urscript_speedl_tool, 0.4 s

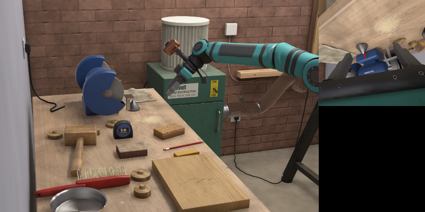R 51 545 1756, -65 76 -3, -2 -6 -100, 94. Camera 660, 0 33 94, 100 -1 0

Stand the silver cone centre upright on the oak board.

speedl(in_tool([-0.058, -0.101, 0.163, -0.14, -0.35, -0.23]), a=5)
rq_move(37)
